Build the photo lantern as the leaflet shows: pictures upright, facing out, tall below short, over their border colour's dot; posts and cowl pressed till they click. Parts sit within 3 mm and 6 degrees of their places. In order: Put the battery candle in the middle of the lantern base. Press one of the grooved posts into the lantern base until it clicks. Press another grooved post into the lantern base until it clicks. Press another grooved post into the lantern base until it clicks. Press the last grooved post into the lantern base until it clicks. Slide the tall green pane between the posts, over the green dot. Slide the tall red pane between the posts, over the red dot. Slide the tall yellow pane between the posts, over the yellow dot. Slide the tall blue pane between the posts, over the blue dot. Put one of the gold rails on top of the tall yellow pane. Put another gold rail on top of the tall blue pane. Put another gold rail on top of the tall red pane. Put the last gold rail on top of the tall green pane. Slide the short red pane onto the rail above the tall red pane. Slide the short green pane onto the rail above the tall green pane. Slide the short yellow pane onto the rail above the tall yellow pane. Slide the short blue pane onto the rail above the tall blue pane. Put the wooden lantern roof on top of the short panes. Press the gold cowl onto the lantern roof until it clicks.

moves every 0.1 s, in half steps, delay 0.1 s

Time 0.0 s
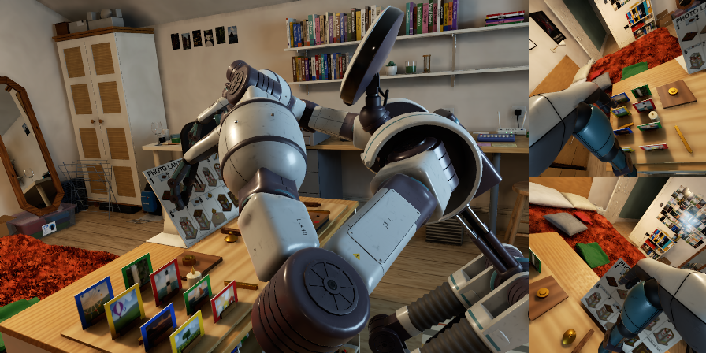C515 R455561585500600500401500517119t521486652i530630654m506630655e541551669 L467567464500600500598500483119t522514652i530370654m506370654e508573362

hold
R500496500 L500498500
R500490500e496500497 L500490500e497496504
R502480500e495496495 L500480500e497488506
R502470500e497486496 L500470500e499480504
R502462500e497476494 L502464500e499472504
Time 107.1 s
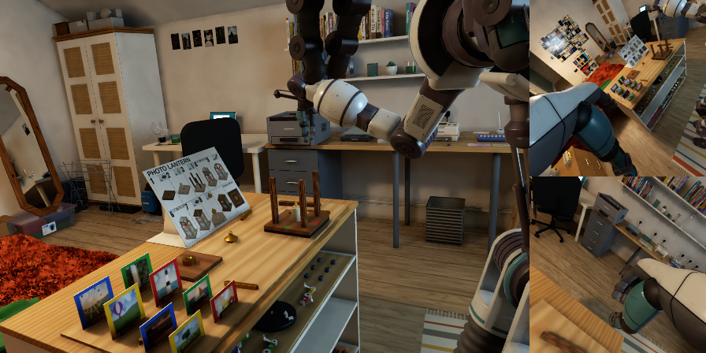C515 R537571663499600502534498594028t521534653i533582654m509582654e615562575 L524499325500600500558501419119t522514652i530370654m506370654e638474265

R424544482501492504500e499466522
R424550480499494504500e498460526
R431564476499494504500e498458528
R443572476e500458526
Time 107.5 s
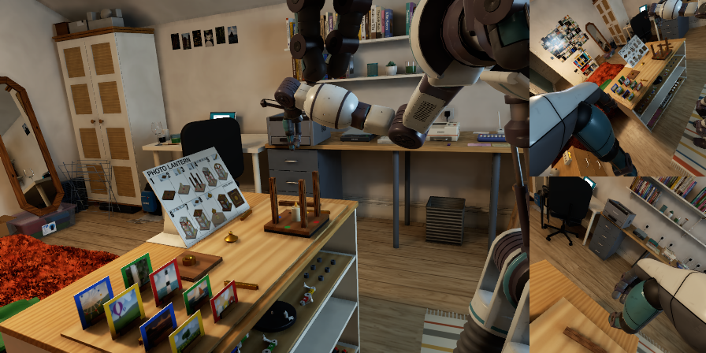C515 R522579660498600503529497596028t521534653i533582654m509582654e614554580 L524499325500600500558500419119t522514652i530370654m506370654e638474265

R457574478497498504500e503456525
R474580480496502501500e503454525
R490584485496504499500e503454523
R503578490498506500500e505456521
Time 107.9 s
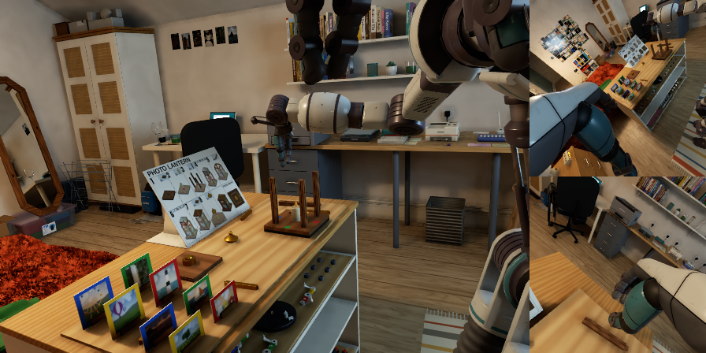C515 R512595655498600502528499596028t521534653i533582654m509582654e614546585 L524499325500600500558500419119t522514652i530370654m506370654e638474265

R515570494498506502500e507460519
R523562497496508499500e506464517
R524548501498508500500e506468513
R522536503498506500500e505474511
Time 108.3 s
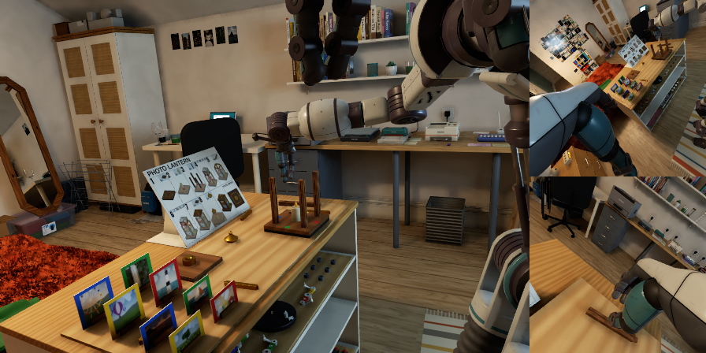C515 R515610653499600500533500595028t521534653i533582654m509582654e615538589 L524499325500600500558500419119t522514652i530370654m506370654e638474265

R518526502498504500500e503482506
R512516500498504500500e501492504
R504502501500502500500
hold
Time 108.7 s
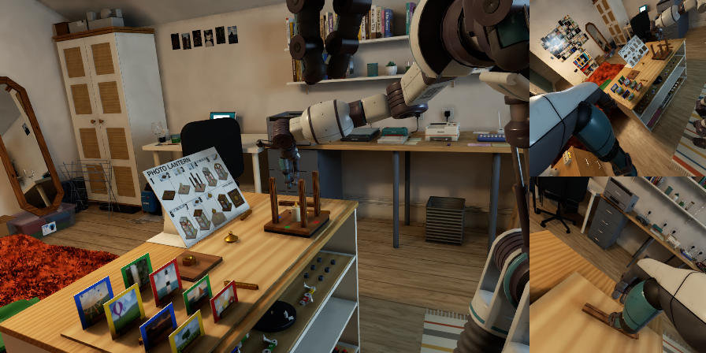C515 R518616654499600500536501593028t521534653i533582654m509582654e615534590 L524499325500600500558501419119t522514652i530370654m506370654e638474265

hold
hold
R500508500t500499500i500501500m500501500
R500516500t500498500i500502500m500502500
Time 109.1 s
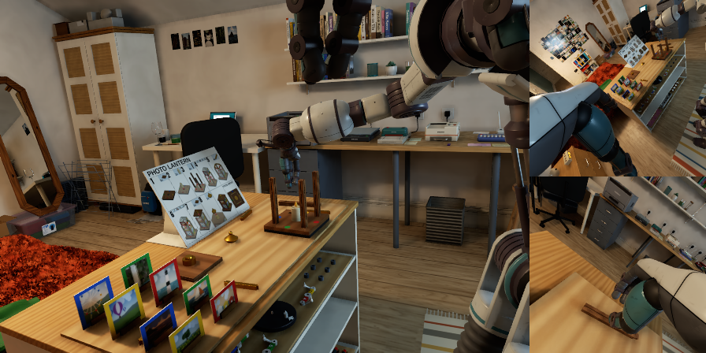C515 R518616654499600499536501593028t521534653i533582654m509582654e615534590 L524499325500600500558500419119t522514652i530370654m506370654e638474265

R500528500
R500534500
R500538500
R500538500
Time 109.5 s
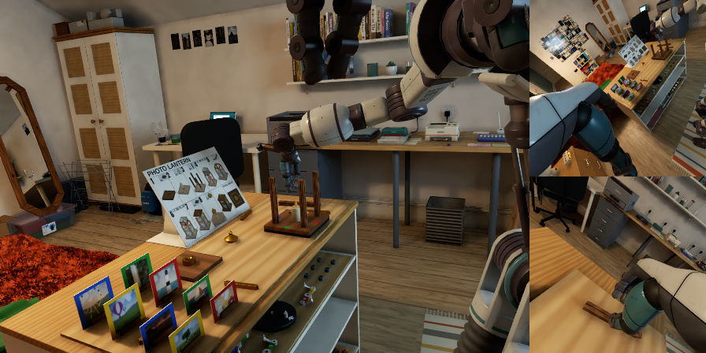C515 R518620654500600499536501593031t521532653i533584654m510584654e614537589 L524499325500600500558500419119t522514652i530370654m506370654e638474265

R500542500
R502546500
R502546500
R500542502
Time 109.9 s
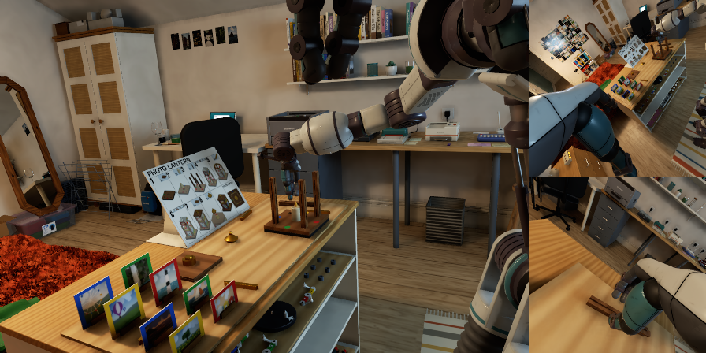C515 R519629654500600499536501593032t521532653i533584654m509584654e612542587 L524499325500600500558500419119t522514652i530370654m506370654e638474265

R500534500
R500520500
hold
hold
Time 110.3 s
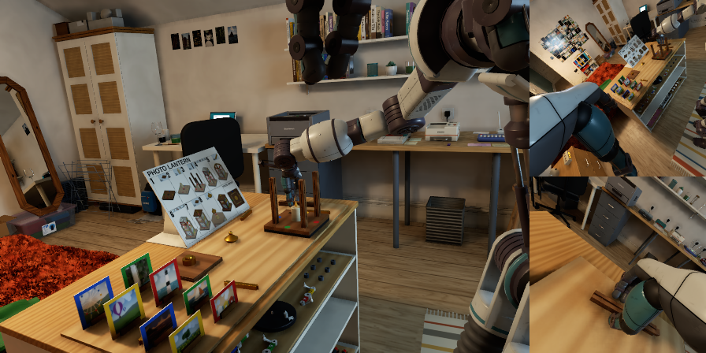C515 R519636654500600499536501593032t521532653i533584654m509584654e611546585 L524499325500600500558500419119t522514652i530370654m506370654e638474265

hold
R500502500
hold
Rt501500500
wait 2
Rt501501500m500499500
Rt501505500i500496500m500495500
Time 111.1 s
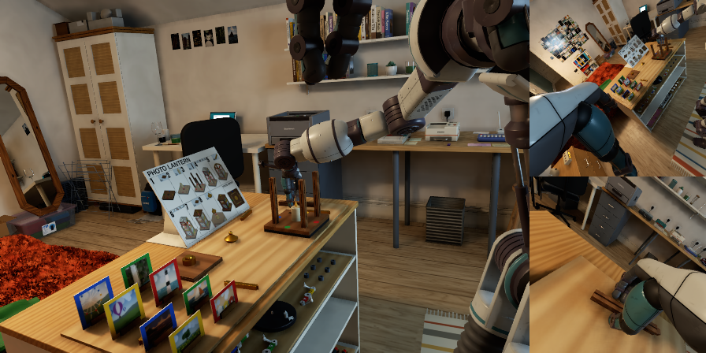C515 R519636654499600499536501593031t521532653i533584654m509584654e611546585 L524499325500600500558500419119t522514652i530370654m506370654e638474265

hold
Rt500505500i500496500m500495500
Rt500504500i500496500m500495500
Rt500504500i500496500m500495500
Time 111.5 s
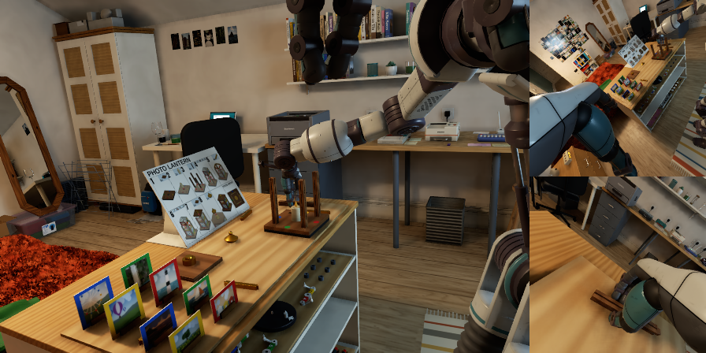C515 R518636654499600499536501593023t521536653i533580654m509579654e611546585 L524499325500600500558500419119t522514652i530370654m506370654e638474265

Rt500505500i500496500m500495500
Rt500505500i500496500m500495500
Rt500501500i500496501m499500500
Ri500496500
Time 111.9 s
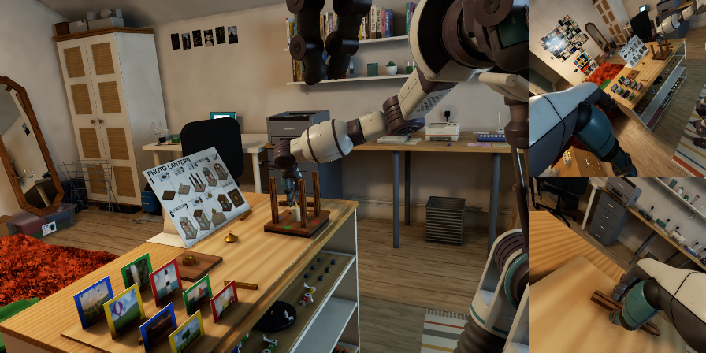C515 R518636654499600499536501593015t521539654i533575654m510574655e611546585 L524499325500600500558500419119t522514652i530370654m506370654e638474265

Rt500508498i500498499m499496498
Rt501515495i499496497m500492497
R500502500t502521493i499493497m500490496
R500496500t502520494
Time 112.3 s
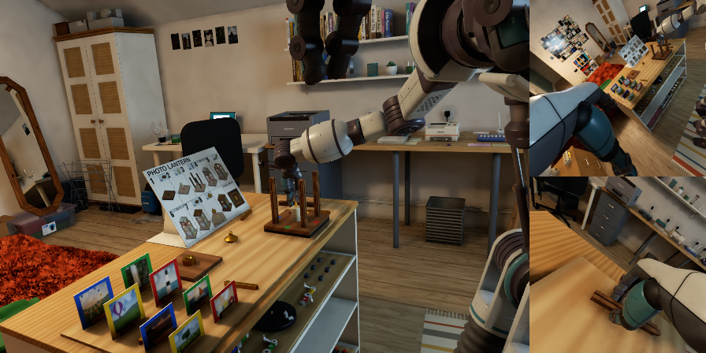C515 R518636654499600499536501593014t521540653i534574654m509574654e611546585 L524499325500600500558500419119t522514652i530370654m506370654e638474265

R500488500t501518495
R500474500
R500462500i498492497e508472513
R500460500
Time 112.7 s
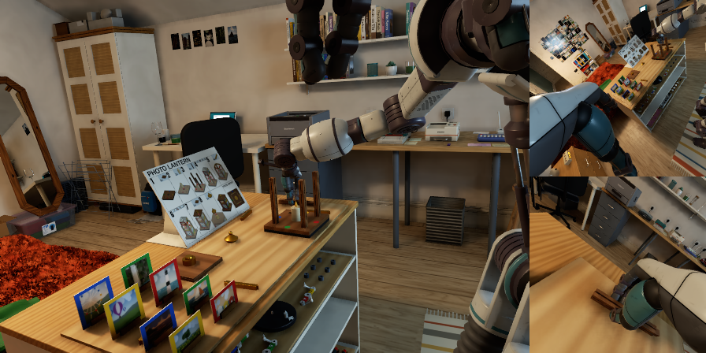C515 R519634654499600500536501593012t522541653i534574654m510574655e612545586 L524499325500600500558500419119t522514652i530370654m506370654e638474265

R500468502
R500486500
R500494502
hold
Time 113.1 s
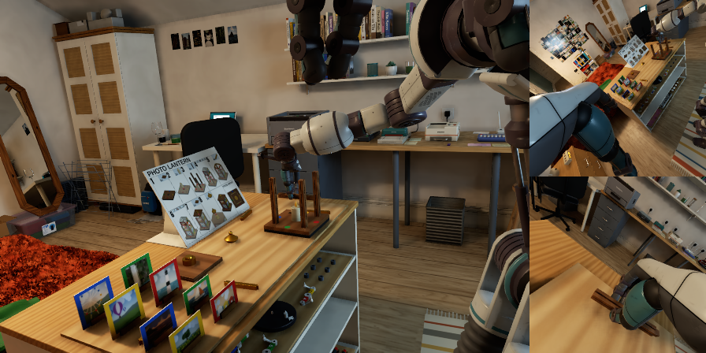C515 R519627654499600500536501593012t522541653i533574654m510574655e613541588 L524499325500600500558500419119t522514652i530370654m506370654e638474265

hold
hold
hold
R498498500
R494496499500498502500
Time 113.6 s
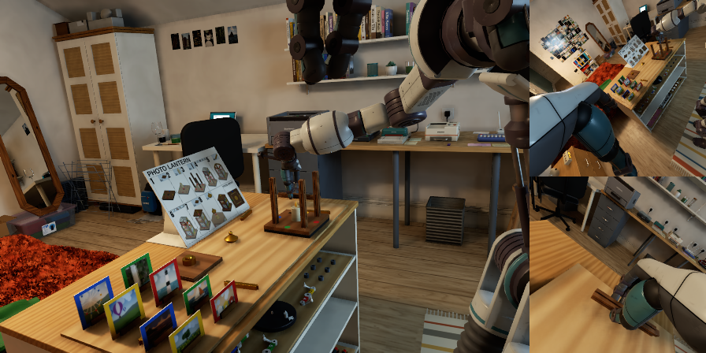C515 R519627654499600499536501593012t522541653i533574654m510574655e613541588 L524499325500600500558500419119t522514652i530370654m506370654e638474265

R486492500499496506500
R469482502496490514500
R453472504493486519500
R439462504491482525500
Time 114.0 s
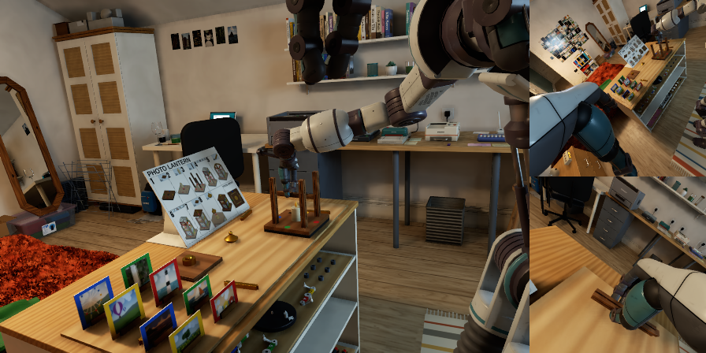C515 R514625654493600498532504595012t522541653i533574654m510574655e613540588 L524499325500600500558500419119t522514652i530370654m506370654e638474265

R431458503490478529500
R425456504489478533500
R423456504489478533500
R423456504489478533500e492500499
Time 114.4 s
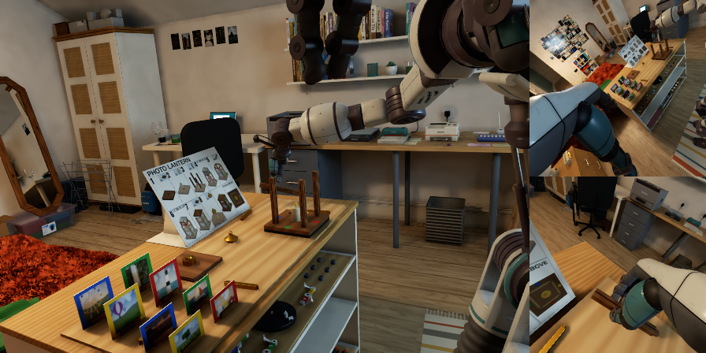C515 R499616654475596488516516597012t522541653i533574654m510574655e613539589 L524499325500600500558500419119t522514652i530370654m506370654e638474265

R425456506489476533500e486502498
R423456506489476535500e480508495
R423458506489478533500
R423460506489478533500
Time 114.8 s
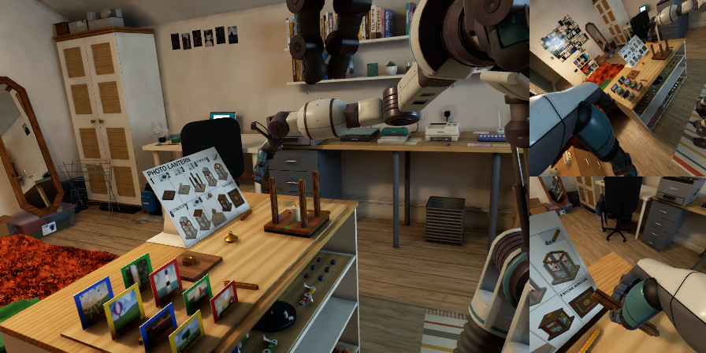C515 R482607655458587476495524597012t522541653i533574654m510574655e610539588 L524499325500600500558500419119t522514652i530370654m506370654e638474265

R423460504489478533500
R432466493489478535500
R445472476489478535500
R470486454489478533500
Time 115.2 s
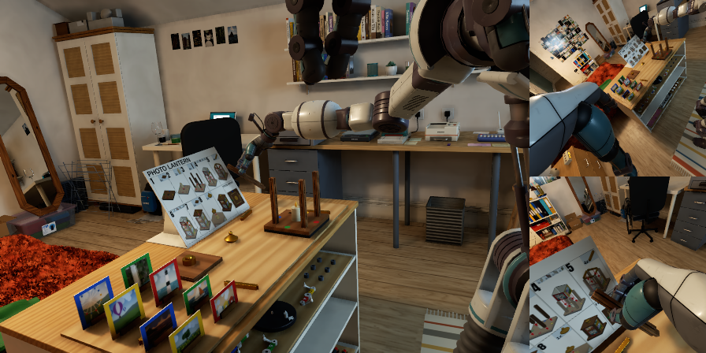C515 R467598654445574462474528592012t522541653i533574654m510574655e601544586 L524499325500600500558500419119t522514652i530370654m506370654e638474265

R494496439489478533500
R525504437488478533500
R550506444488478533500
R571506453488476533500
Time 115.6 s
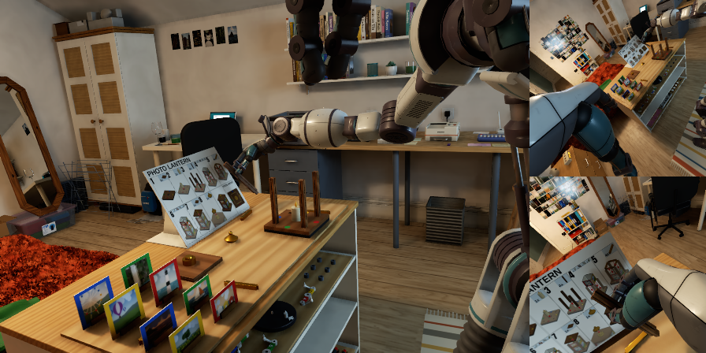C515 R467596642437558448455527585012t522541653i533574654m510574655e606552582 L524499325500600500558501419119t522514652i530370654m506370654e638474265

R582508459488476533500
R586506463487476535500
R586506463487476535500
R586508461488476533500
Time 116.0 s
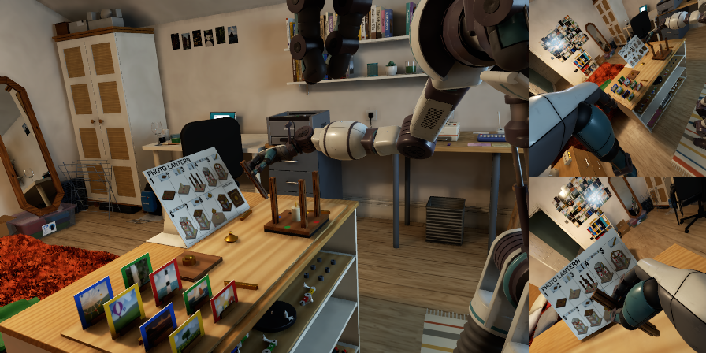C515 R483596633435540435437520575012t522541653i533574654m510574655e618563573 L524499325500600500558501419119t522514652i530370654m506370654e638474265

R584508461488474533500
R584508461488474533500
R584506463488474533500m499489496
R582508463488476531500
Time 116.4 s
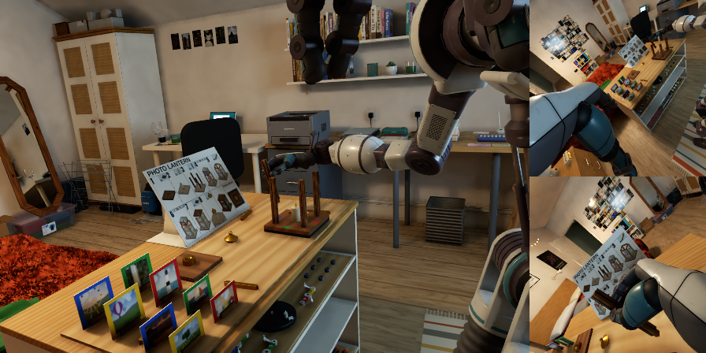C515 R500597625440521423423509563012t522541653i533574654m509574655e623574563 L524499325500600500558501419119t522514652i530370654m506370654e638474265

R576512464488476529500
R558518472489480523500
R539522481492486517500
R520524489
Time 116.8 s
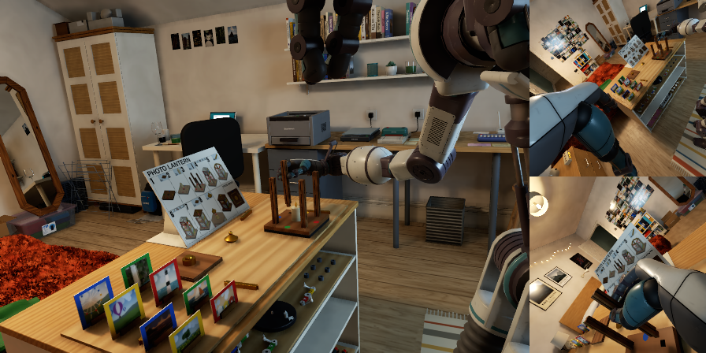C515 R514598619448506415415498552012t522541653i533574654m509573655e623579558 L524499325500600500558501419119t522514652i530370654m506370654e638474265

R509520493
R502508498500496500500
hold
hold
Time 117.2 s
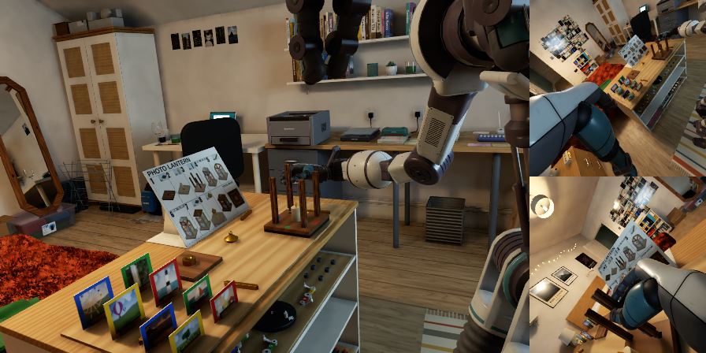C515 R516601618450503413413497550012t522541653i533574654m509573655e621580557 L524499325500600500558500419119t522514652i530370654m506370654e638474265

hold
hold
R500504500500502500500
R498506500e506502499
R498508498502504500500e506504497
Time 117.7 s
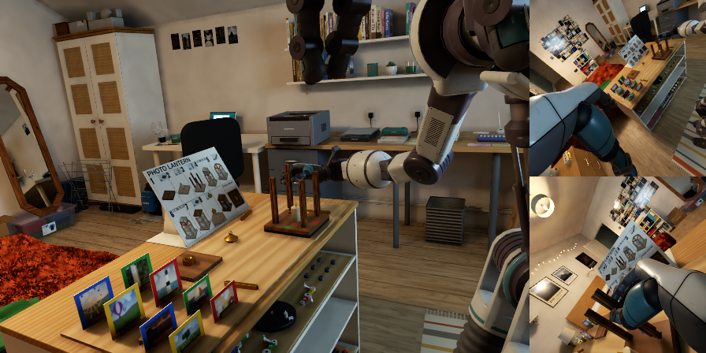C515 R516602618450503414413497550012t522541653i533574654m509573655e620580558 L524499325500600500558500419119t522514652i530370654m506370654e638474265

R498504500e504504497
R498502500e501502496
hold
hold
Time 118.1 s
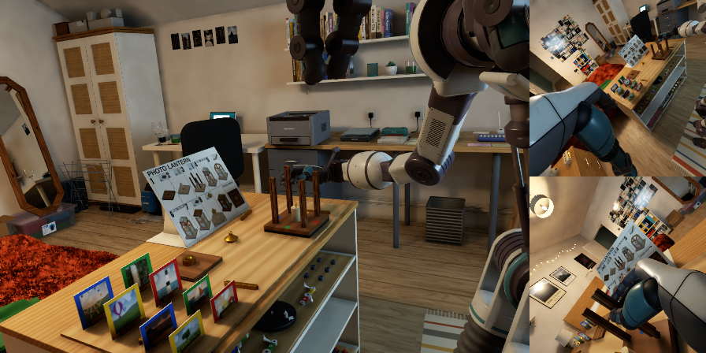C515 R516603618449504414414497551012t522541653i533574654m509573655e621580557 L524499325500600500558500419119t522514652i530370654m506370654e638474265

hold
Ri500493498m499489495
hold
hold
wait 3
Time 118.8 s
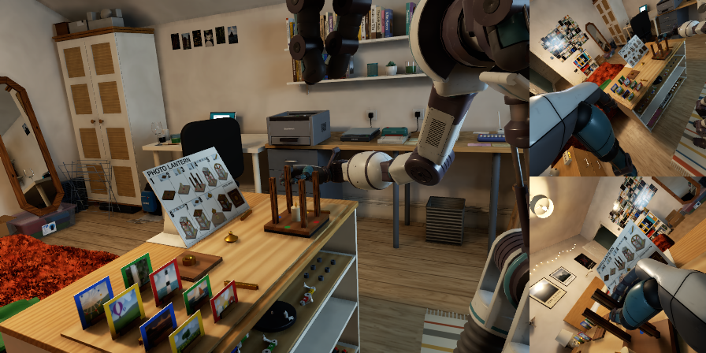C515 R516603618449504414414497551012t522541653i534574654m510573655e621580557 L524499325500600500558500419119t522514652i530370654m506370654e638474265

R498502500502500502500
R498506500
R500510498
R502512500
R500512500
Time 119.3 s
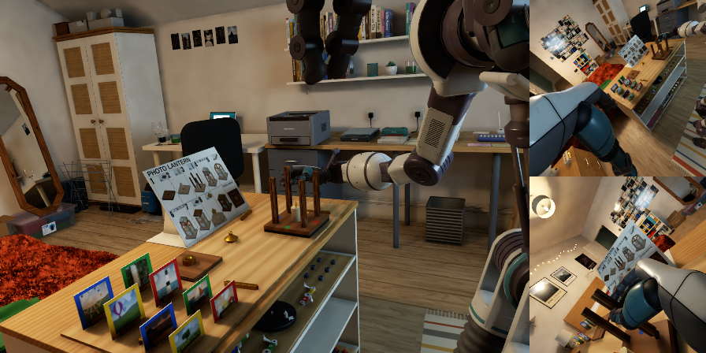C515 R515604618449504414414495551012t522541653i534574654m510573655e620580557 L524499325500600500558500419119t522514652i530370654m506370654e638474265

R500510500
R500510500
R500510500
R500508500
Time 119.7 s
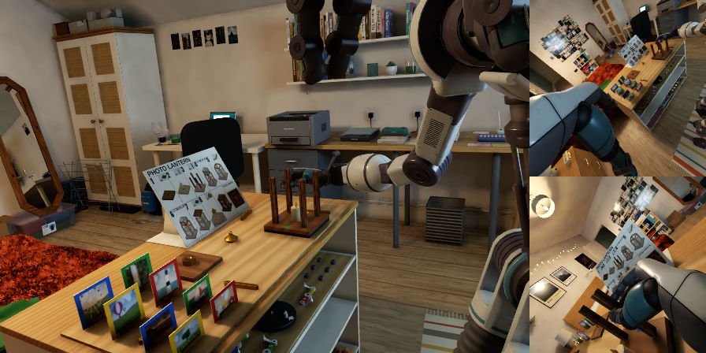C515 R516606618449504414414495551012t522541653i534574654m510573655e619581557 L524499325500600500558500419119t522514652i530370654m506370654e638474265

R500506500
R500500500
hold
hold
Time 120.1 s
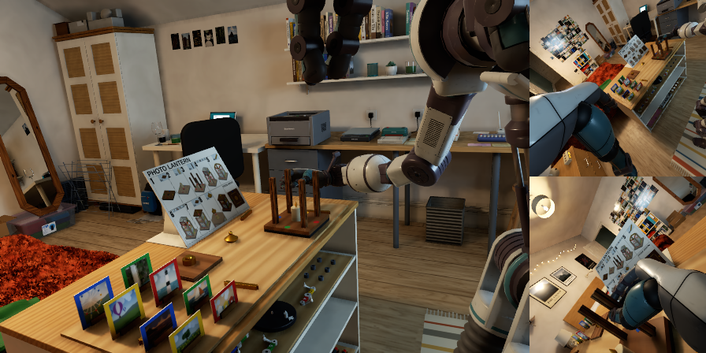C515 R516607618449504414414495551012t523541653i534574654m510573655e619581557 L524499324500600500558500419119t522514652i530370654m506370654e638474265

hold
hold
hold
R500506500t501521493i498491497m498487494
R500512500t503532488i497486495m498482491
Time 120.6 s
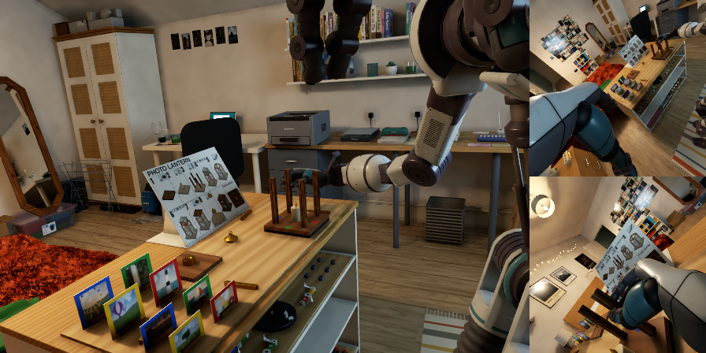C515 R516606618449504414414495551012t523541653i534574654m510573655e619581557 L524499325500600500558500419119t522514652i530370654m506370654e638474265

R500516500t503533486i497485494m498481490
R500518500t502533486i497484494
R500518500
R500518500
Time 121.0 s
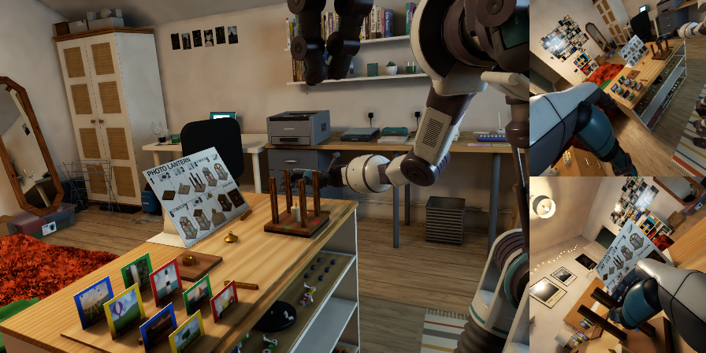C515 R515607618448504414414494551011t525542653i534575654m509573655e618581557 L524500324500600500558501419119t522514652i530370654m506370654e638474265

hold
hold
Rt498532487
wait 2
R500506498
R500498498
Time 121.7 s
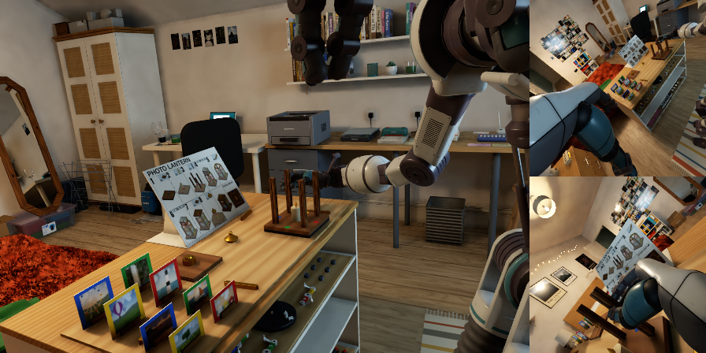C515 R515608618449504414414494551011t526542653i534575654m509573655e617581557 L524500324500600500558501419119t522514652i530370654m506370654e638474265

R500496500
R498494500t498532487
hold
hold
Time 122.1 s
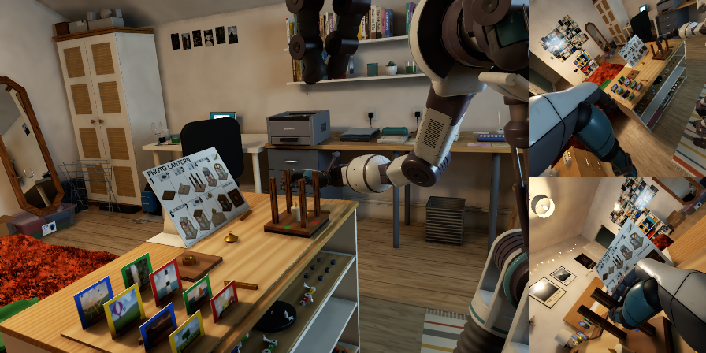C515 R515607618449504414414495551011t523542653i533574654m509573655e619581557 L524499325500600500558500419119t522514652i530370654m506370654e638474265

hold
R500496500t499517495i499492498m500490496
R502496502t501500500i500501500m500500501
Rt501500500m500501500
Rt501500500i500501500
Rt501501499i500501500m500501499
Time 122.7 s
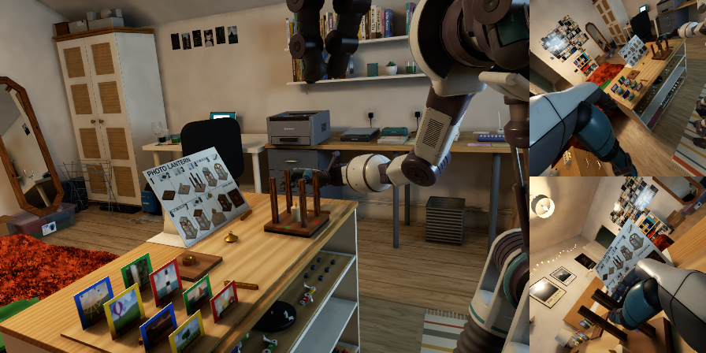C515 R515606618449504414414495551015t522539654i533575654m509574655e619581557 L524499325500600500558501419119t522514652i530370654m506370654e638474265

Rt500500499i500501500
Rt500496500i500505500m500505500
R502502500t499493500i500507500m500508500
R505502507t499495500m500506500
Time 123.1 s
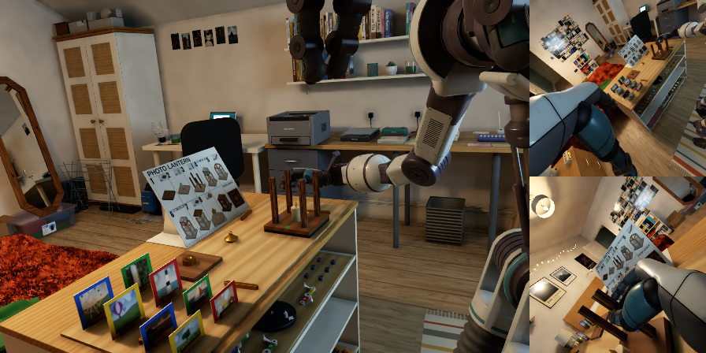C515 R516606618449504414414495551021t523537653i533579654m509578655e619581557 L524499325500600500558501419119t522514652i530370654m506370654e638474265

R510500517i500502500
R516494532t499500500
R516486545502500498500
R503468553507500495500
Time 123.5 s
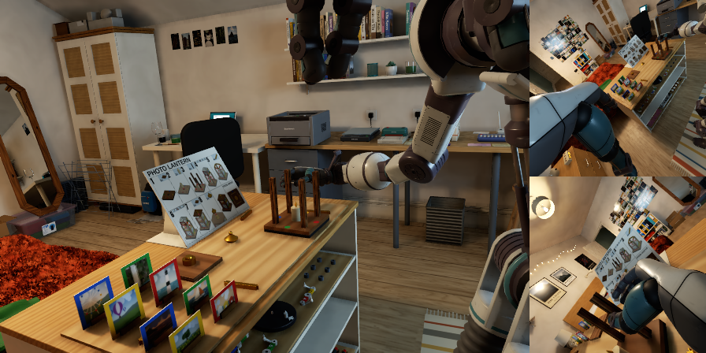C515 R518606623448504414414495551029t522533653i533583654m509582655e617579559 L524499325500600500558501419119t522514652i530370654m506370654e638474265

R485444552513500492500
R464426546518500488500
R449422533522502485500
R435434503524502485500e513474522
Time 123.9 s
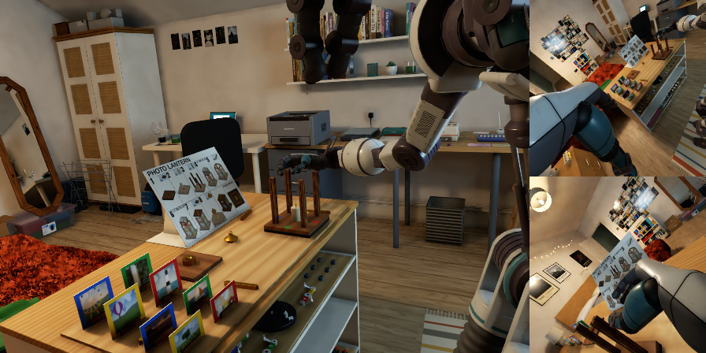C515 R514595633449515415414496551029t521533653i533583654m509582655e615571567 L524499325500600500558500419119t522514652i530370654m506370654e638474265

R427456470524500485500e521490507
R421478439522500487500e525508491
R418490422522502487500e524514485
R417496412522502487500
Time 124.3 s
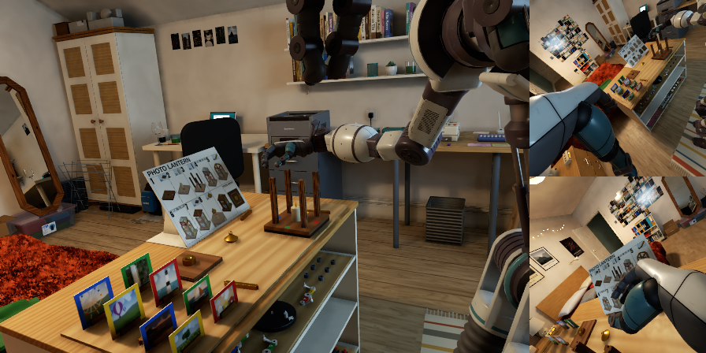C515 R499587626452534419413497550029t521533653i533583654m509582655e617567570 L524499325500600500558500419119t522514652i530370654m506370654e638474265

R415494410524502487500
R416498408522502487500
R416498408522500489500
R415498410522500487500
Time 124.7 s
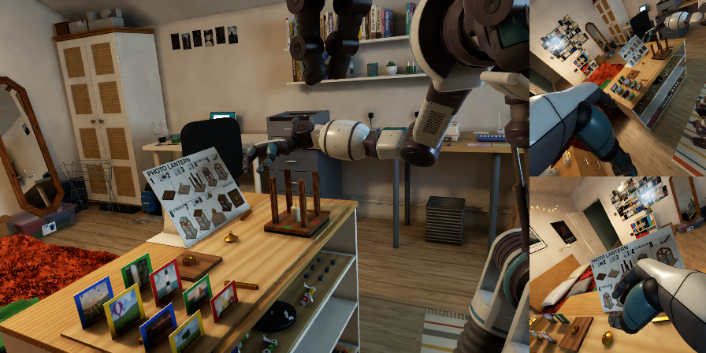C515 R482587608456551426413497550029t521533653i533583654m509582655e620569569 L524499325500600500558500419119t522514652i530370654m506370654e638474265

R415498410524500487500
R415496410524502487500e477474523
R416498408522502487500
R414496408522502487500
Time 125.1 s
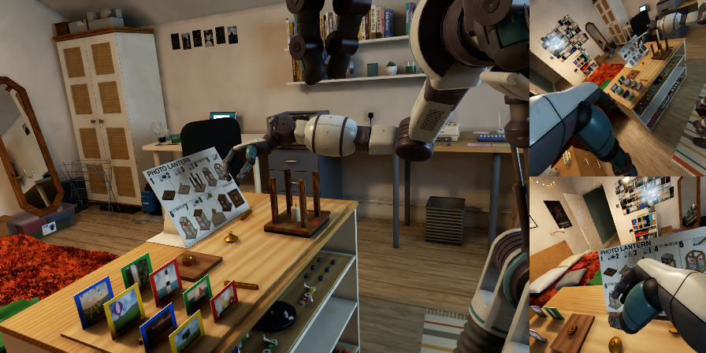C515 R465587591461566435413497549029t521533653i533583654m509582655e616565572 L524499325500600500558500419119t522514652i530370654m506370654e638474265

R414498408524500487500
R414498408524500487500
R414498408522500487500
R416498408522500487500
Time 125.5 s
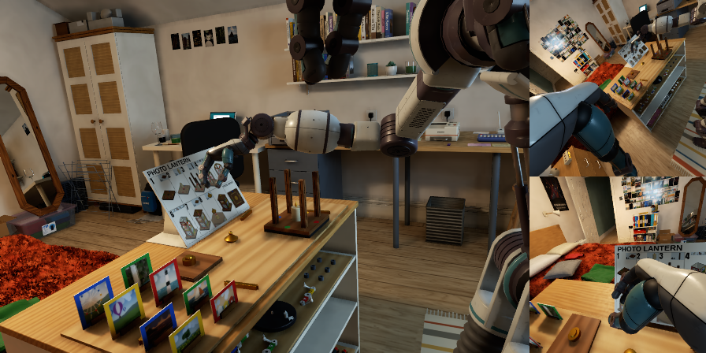C515 R448587573469579447413498549029t521533653i533583654m509582655e604561575 L524499325500600500558500419119t522514652i530370654m506370654e638474265

R415496410524500487500
R418498408524500487500
R420502406524500487500
R427512401524500487500
